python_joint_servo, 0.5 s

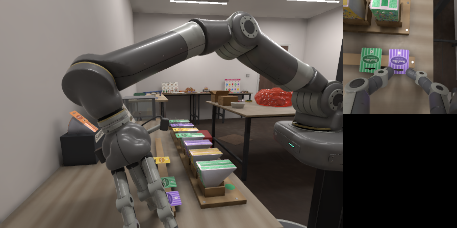R joints -23 56 18 59 -42 109 -105, 558 346 818, -39 -12 -91, -31 95 0, 26, tips 0 -25 176, 30 124 157, 0 23 178, -30 125 157. Torso joints 619. Base. Camera 453 682 1071, 18 -96 -19, -98 -18 -1
arm.servo_j([-0.404, 0.979, 0.319, 1.031, -0.740, 1.895, -1.829])
arm.gripper.move(0.026)
arm.move_thumb(0.000, -0.025, 0.176)
arm.move_index(0.030, 0.124, 0.157)
arm.move_middle(0.000, 0.023, 0.178)
arm.move_ring(-0.030, 0.125, 0.157)
torso.move(0.619)
base.move(0.000, 0.000, 0.000)

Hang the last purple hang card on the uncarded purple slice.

arm.servo_j([-0.402, 0.960, 0.318, 1.031, -0.748, 1.920, -1.843])
arm.gripper.move(0.011)
arm.move_thumb(0.000, -0.023, 0.175)
arm.move_index(0.030, 0.118, 0.162)
arm.move_middle(0.000, 0.020, 0.177)
arm.move_ring(-0.030, 0.118, 0.163)
